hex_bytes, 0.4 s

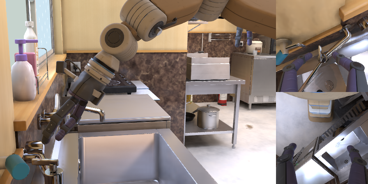R 376 42 1099, 0 100 0, -57 0 -82, 126, tips 0 -74 146, 0 74 147. L -172 218 605, -57 81 -15, 12 26 96, 49, tips 0 33 146, 0 -33 147. Camera 1250, 0 20 98, 100 -1 0

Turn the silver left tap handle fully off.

7FE8088028008008000008008008008008008007D37FFA458047FE828B648007D8801800824801
